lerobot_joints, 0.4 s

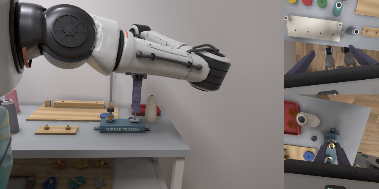R joints -16 79 30 111 -95 106 -58, 335 -486 85, -1 0 -100, -96 27 1, 32. L joints 112 24 -86 106 -67 97 -96, 369 53 208, 0 0 -100, 0 -100 0, 128. Torso joints 290. Base. Camera -343 -218 316, 89 -38 -24, -38 -92 6
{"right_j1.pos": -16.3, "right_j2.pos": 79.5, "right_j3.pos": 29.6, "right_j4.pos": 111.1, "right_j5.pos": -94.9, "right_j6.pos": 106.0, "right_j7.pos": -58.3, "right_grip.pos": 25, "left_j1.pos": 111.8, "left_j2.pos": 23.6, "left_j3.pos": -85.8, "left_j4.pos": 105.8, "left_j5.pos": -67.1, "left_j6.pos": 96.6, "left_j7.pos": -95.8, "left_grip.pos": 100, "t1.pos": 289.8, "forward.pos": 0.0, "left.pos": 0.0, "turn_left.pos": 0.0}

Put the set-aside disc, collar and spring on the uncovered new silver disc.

{"right_j1.pos": -17.0, "right_j2.pos": 78.6, "right_j3.pos": 28.7, "right_j4.pos": 111.4, "right_j5.pos": -96.3, "right_j6.pos": 104.6, "right_j7.pos": -58.4, "right_grip.pos": 20, "left_j1.pos": 111.8, "left_j2.pos": 23.6, "left_j3.pos": -85.8, "left_j4.pos": 105.8, "left_j5.pos": -67.1, "left_j6.pos": 96.6, "left_j7.pos": -95.8, "left_grip.pos": 100, "t1.pos": 289.8, "forward.pos": 0.0, "left.pos": 0.0, "turn_left.pos": 0.0}
